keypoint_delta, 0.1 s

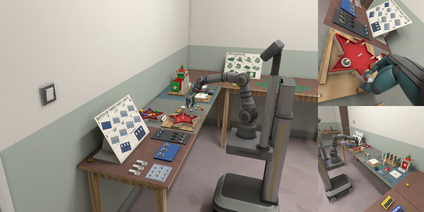R 235 758 1909, 0 100 0, -88 0 -47, 13, tips 13 21 104, 12 56 105, 5 37 53. Base. Camera 1640, 0 37 93, 100 1 0

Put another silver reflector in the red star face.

R460503446486500496512500503t501511497i502489497m500500500 B500500500
